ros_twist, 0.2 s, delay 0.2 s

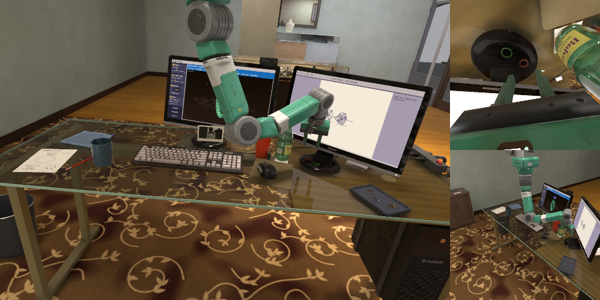R -441 -187 90, -9 -31 -95, 97 -26 0, 42. Base. Camera -103 968 528, 2 -92 -40, -100 -5 7

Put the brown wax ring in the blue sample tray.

twist: {linear: {x: -0.010, y: -0.025, z: -0.099}, angular: {x: 0.00, y: 0.00, z: 0.00}}
gripper: {position: 0.038}
cmd_vel: {linear: {x: 0.000, y: 0.000}, angular: {z: 0.00}}
